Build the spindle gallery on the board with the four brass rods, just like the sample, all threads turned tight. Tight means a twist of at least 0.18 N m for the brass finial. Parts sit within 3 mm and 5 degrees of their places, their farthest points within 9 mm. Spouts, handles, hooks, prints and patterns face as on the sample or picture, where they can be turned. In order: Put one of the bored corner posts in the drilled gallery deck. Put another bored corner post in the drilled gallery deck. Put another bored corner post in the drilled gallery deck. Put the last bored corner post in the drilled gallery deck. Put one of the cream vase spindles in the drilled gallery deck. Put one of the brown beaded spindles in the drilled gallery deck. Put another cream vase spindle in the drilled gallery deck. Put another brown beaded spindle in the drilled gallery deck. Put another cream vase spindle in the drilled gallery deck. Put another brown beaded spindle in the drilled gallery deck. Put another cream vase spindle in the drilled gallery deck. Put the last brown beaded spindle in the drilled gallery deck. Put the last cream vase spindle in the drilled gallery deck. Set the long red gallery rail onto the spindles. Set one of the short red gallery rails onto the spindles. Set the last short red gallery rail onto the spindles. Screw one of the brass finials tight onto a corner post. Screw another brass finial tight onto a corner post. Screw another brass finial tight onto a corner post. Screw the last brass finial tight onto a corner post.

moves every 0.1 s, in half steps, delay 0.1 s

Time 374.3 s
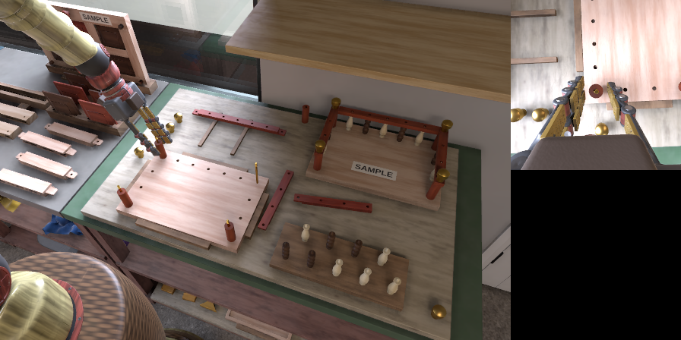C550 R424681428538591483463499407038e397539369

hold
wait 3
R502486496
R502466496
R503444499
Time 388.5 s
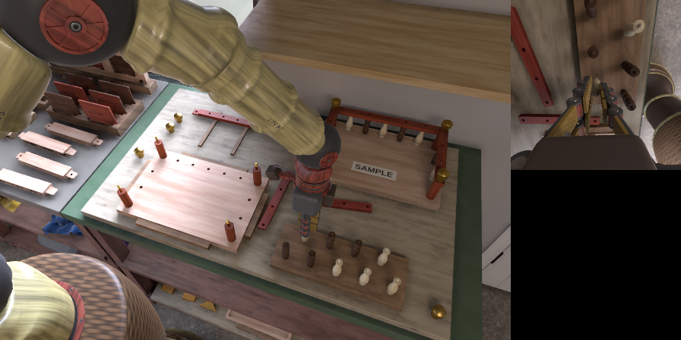C550 R522681356500600500463500407012e460532326

R494454500
R475446507
R453454515
R428472527
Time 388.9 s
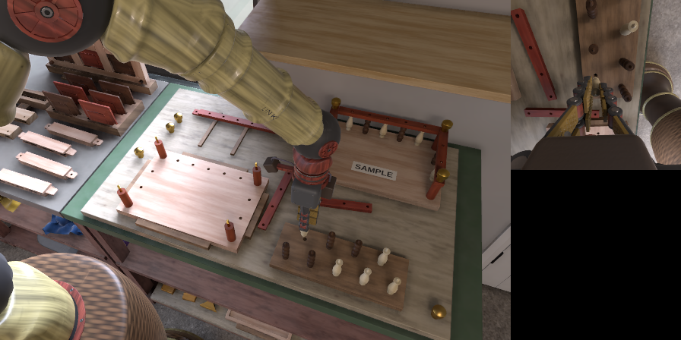C550 R520673357500600500463500407011e455528325

R408490535
R395500539
R393500538
R395498539
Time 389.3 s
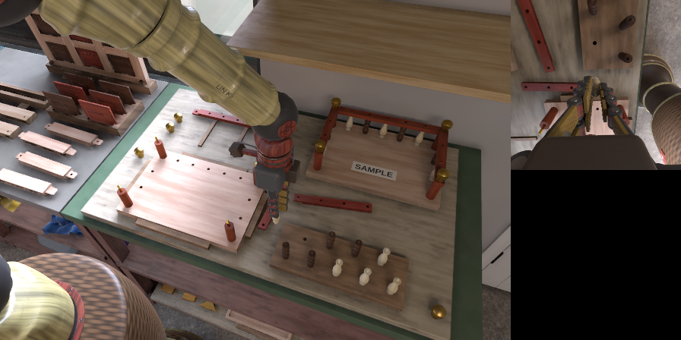C550 R502670364501600500463500407011e444522327

R395498539
R393500538
R393500540
R393498540501500503500
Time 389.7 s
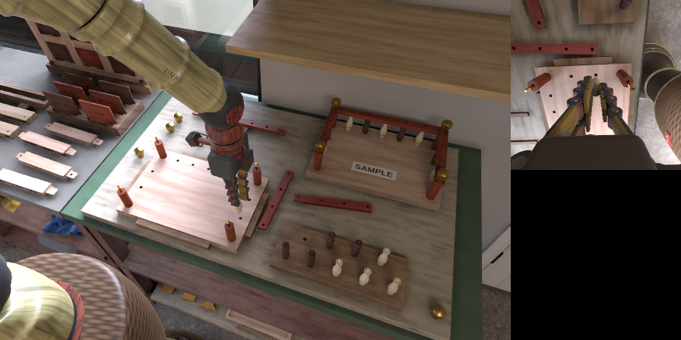C550 R480671373501600499463500407011e432519330

R393498538
R393498538
R393500540
R394498541
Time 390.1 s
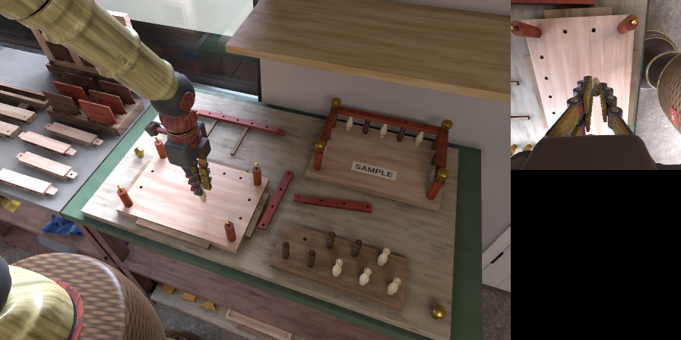C550 R460671381501600499463500407011e422517332

R394500541
R394498541
R395498539
R400498537
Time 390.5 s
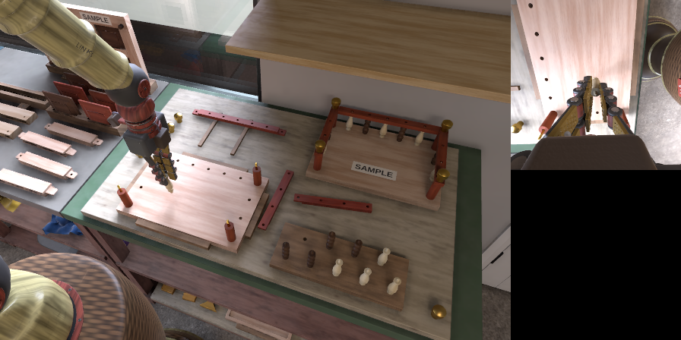C550 R435671391502600499464500407011e412516336

R413500533
R435498525
R459498516
R482498508
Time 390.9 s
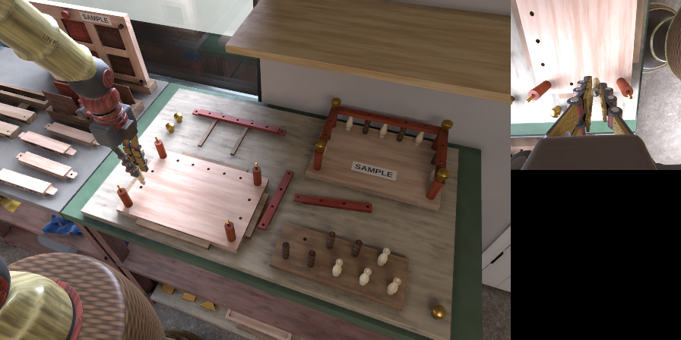C550 R416672398501600499464500407011e404517339

hold
hold
hold
R501496498
